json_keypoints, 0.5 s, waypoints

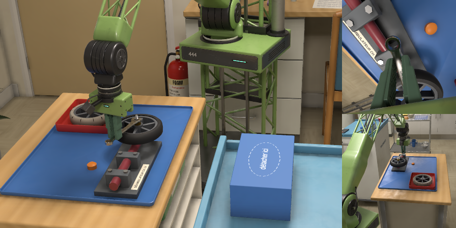R 948 115 849, 0 0 -100, 6 -100 0, 12. Base. Camera 2040 1010 1600, -75 -49 -44, -52 85 -6
{"arm": {"points": [947.5, 115.3, 969.1, 946.8, 131.1, 849.1, 948.7, 99.7, 849.1]}, "base": [0.0, 0.0, 0.000]}

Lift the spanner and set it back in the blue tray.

{"arm": {"points": [946.3, 103.4, 968.8, 946.9, 113.7, 848.9, 946.4, 93.7, 848.8]}, "base": [-0.1, 0.3, 0.000]}
